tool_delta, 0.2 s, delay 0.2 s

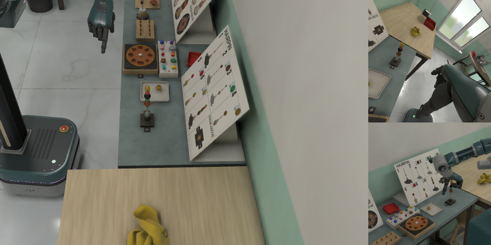R -198 835 1101, 1 100 0, -14 1 -99, 72, tips 15 -12 123, 15 106 124, 6 44 75, -10 40 66, -22 39 60. Base. Camera 1069, 6 75 66, 100 -8 0

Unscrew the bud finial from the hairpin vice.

R497497499500500500500t500500500i500500500m500500500r500500500l500500500 B515485500
